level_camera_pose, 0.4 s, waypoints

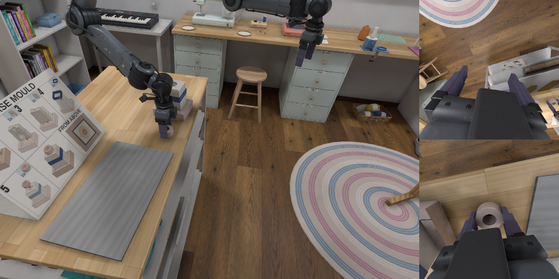R -144 662 806, 0 100 0, -15 0 -99, 55. L 427 435 1046, 0 100 0, -63 0 -78, 94. Base. Camera 1526, 3 66 75, 100 -5 0
R464665451500600500485500401055 L607609511500600500437500422094 B500500500

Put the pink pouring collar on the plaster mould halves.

R464660452500600500485500401045
